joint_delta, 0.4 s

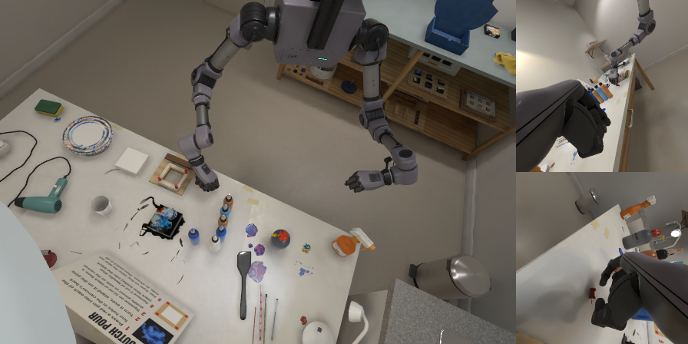R joints -7 32 101 56 -54 -74, 460 -386 770, 39 -19 -90, 45 89 1, 12, tips 16 27 108, 22 64 109, 5 44 74, -11 40 66, -27 38 60. L joints 23 21 95 84 -99 -64, 500 197 933, 2 -42 -91, -3 91 -42, 0, tips 21 -44 80, 20 -45 124, 5 -44 74, -11 -40 66, -27 -38 60. Torso joints 462. Base. Camera 958 -333 1914, -45 14 -88, 4 99 14

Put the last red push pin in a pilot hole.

R452358540077600814496t500502499i500499500m500499500r500500499l500499500 L498626516630513515500t500500500i500499501m500500500r500500500l500500500 B500500500
